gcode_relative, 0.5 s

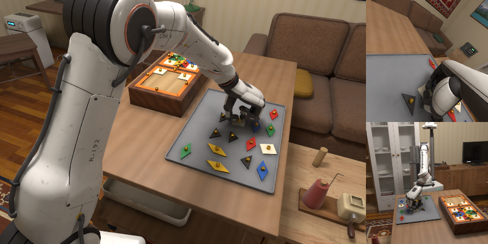R 642 -349 14, 0 0 -100, 37 -93 0, 0, tips 24 52 155, 26 79 158, 9 62 105, -14 57 93, -30 55 85. Base. Camera -87 -218 578, 77 8 -63, 13 -99 3

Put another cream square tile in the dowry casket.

G91 G1 X0.2 Y0.6 Z9.8 A0.0 B0.0 C0.0 S0.4
M100 (thumb) -0.1 -0.7 -0.1
M100 (index) 0.0 -0.7 -0.5
M100 (middle) 0.2 -0.2 -4.9
M100 (ring) -0.5 0.4 -4.7
M100 (little) -0.1 0.4 -3.3
